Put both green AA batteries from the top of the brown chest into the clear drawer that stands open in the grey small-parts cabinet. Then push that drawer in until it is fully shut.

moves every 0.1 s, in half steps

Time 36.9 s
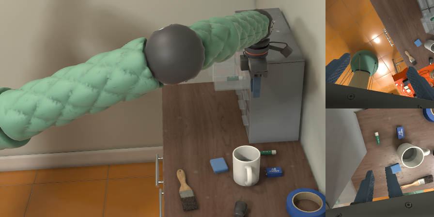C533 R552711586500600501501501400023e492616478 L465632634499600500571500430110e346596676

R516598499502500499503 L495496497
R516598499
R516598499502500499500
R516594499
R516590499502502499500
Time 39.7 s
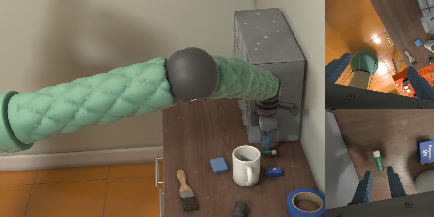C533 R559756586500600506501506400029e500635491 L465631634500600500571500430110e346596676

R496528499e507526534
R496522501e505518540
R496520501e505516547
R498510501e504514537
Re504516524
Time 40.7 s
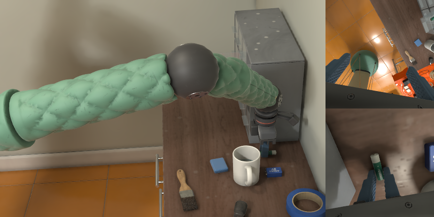C533 R559764586500600506501506400013e500635496 L465631634500600500571500430110e346596676

hold
hold
hold
hold
R497468497
R496436495
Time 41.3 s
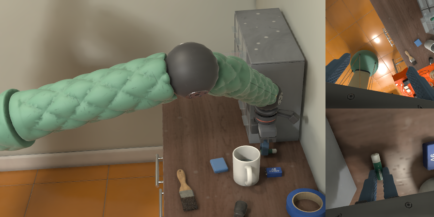C533 R559761586500600506501506400013e500634495 L465632634499600500571500430110e346596676

R490406495
R484392495
R475388496498500501500
R472386499496500501500
R472392499494500500500e482456502
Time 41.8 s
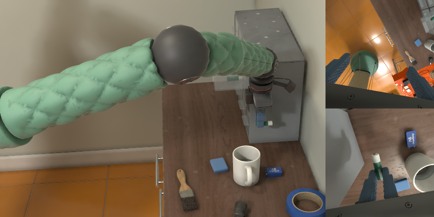C533 R554732585500600505501505400013e495620486 L465631634500600500571500430110e346596676

R472392499e482456502
R470388499496500501500e482460497
R470390497496500501500e483462499
R472392497
R469390502496500499500
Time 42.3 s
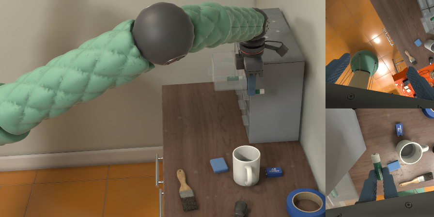C533 R547703585500600502501502400013e487605480 L465631634500600500571500430110e346596676

R464398512
R460406530
R454432558498500501500e499490549
R447462581e513510570
R448486589e521526575
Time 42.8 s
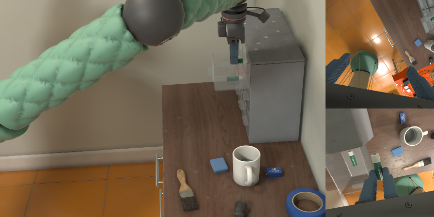C533 R536686599500600500501500400013e484598485 L465631634500600500571500430110e346596676

R453494585e520530573
R461498568e514522567
R471496546e508512556
R482494523
hold
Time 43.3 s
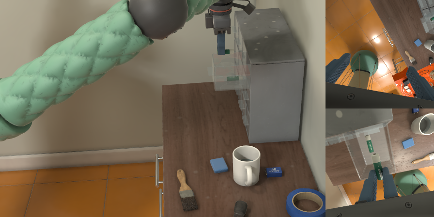C533 R529686613500600500501500400013e485600496 L465631634500600500571500430110e346596676

hold
L497498499
hold
hold
R496516499 L496496501
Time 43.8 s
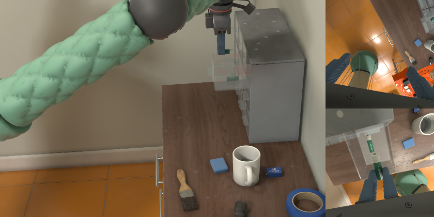C533 R529687613500600500501500400013e486600496 L465632634499600500571500430110e346596676

R496540499
R496560499
R496570501
R497566499
R497556499
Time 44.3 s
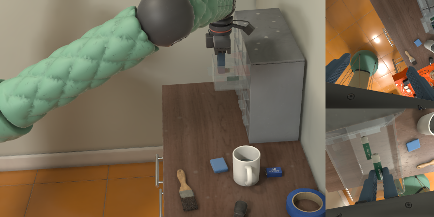C533 R529702613500600500501500400013e489605499 L465632634499600500571500430110e346596676

R496542499
R496528499
R496524499
R497520499500500500510
R497510499499500498507
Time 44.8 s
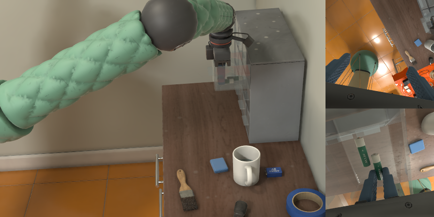C533 R529713613500600500501500400013e490609501 L465631634500600500571500430110e346596676

L497498499
hold
hold
hold
hold
hold
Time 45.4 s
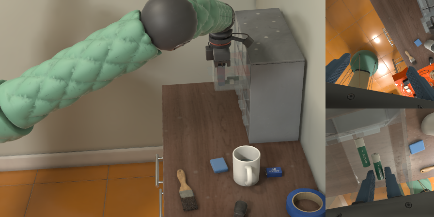C533 R529713613500600500501500400020e490608501 L465631634500600500571500430110e346596676

R498470501
R496442501
R496414499
R493404498
R482408502500500494500
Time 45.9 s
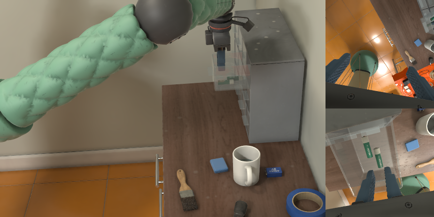C533 R529700613500600500501500400020e487602498 L465632634500600500571500430110e346596676

R468428504499500485500e492486501
R449458506501498477500e496494499
R439494506501500470500e501500502
R443520506499500473500e508512512
R460538505499500479500e510516524
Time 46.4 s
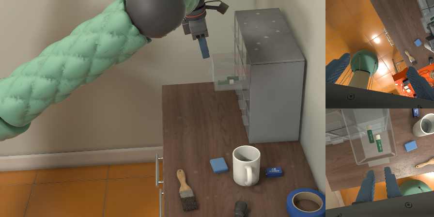C533 R516690615521598500501500400020e485598494 L465631634500600500571500430110e346596676

R488544502501500489500
R511538501
R529522499
R542504499
R555494501
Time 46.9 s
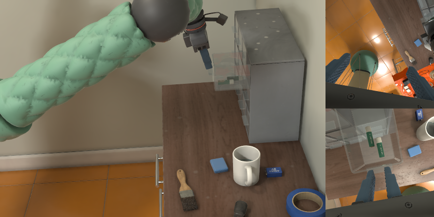C533 R521698615526597500501500400020e487602496 L465632634499600500571500430110e347596676

R564494502
R568496502
R568496501
R561498501
R547496501
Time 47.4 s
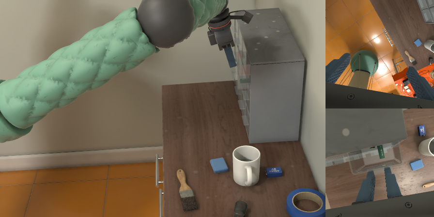C533 R540698615525597500501500400020e489606498 L465632634500600500571500430110e346596676

R532494500
R521494499 L494496500
R516496499
R515496501
R509496501
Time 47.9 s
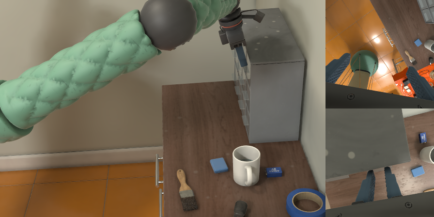C533 R547698615526597500501500400020e490608500 L465631634500600500571500430110e346596676

hold
hold
hold
R472484499500500500511
R447472499500500500528
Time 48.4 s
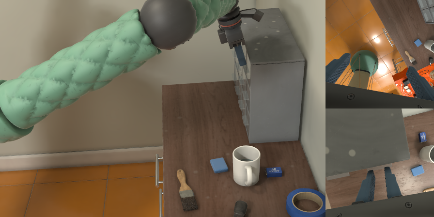C533 R544696615526597500501500400031e490607499 L465632634499600500571500430110e346596676

R430464498
R423462496500500500514
R434466497e495492504
R455478498
R478490499
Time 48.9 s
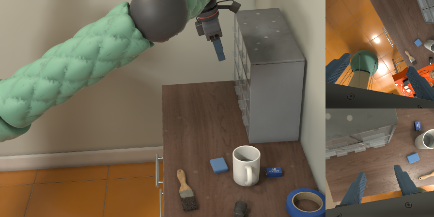C533 R529689615526597500501500400055e486601495 L465631634500600500571500430110e346596676

hold
R498496501
hold
hold
hold
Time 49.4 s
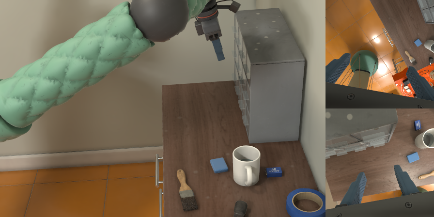C533 R529689615526597500501500400055e486601495 L465631634500600500571500430110e346596676

R496496499
hold
hold
R496496499
hold
hold
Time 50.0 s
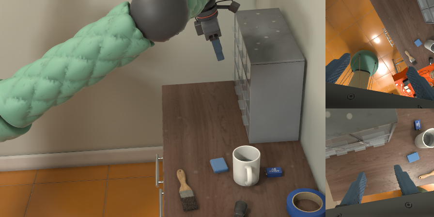C533 R528689615526597500501500400055e486601495 L465632634500600500571500430110e346596676

hold
hold
hold
hold
hold
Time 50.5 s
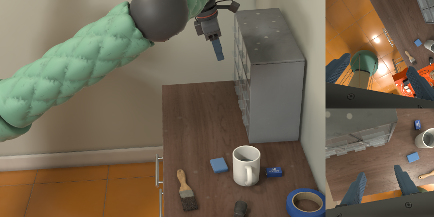C533 R528689615526597500501500400055e486601495 L465631634500600500571500430110e346596676

hold
hold
hold
hold
hold
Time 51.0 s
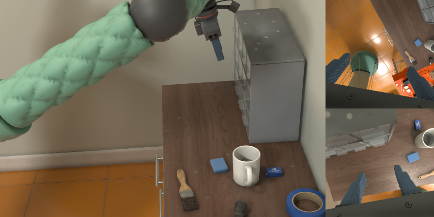C533 R528689615526597500501500400055e486601495 L465632634500600500571500430110e346596676

done
